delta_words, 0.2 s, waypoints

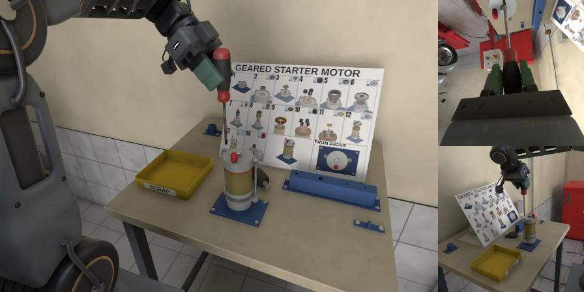R -8 151 510, 57 75 -33, 47 2 88, 33. Base. Camera 471, -3 51 86, 100 6 0

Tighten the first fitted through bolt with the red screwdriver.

R right 47 up 18 near 26 ccw 20 close 32 B500500500
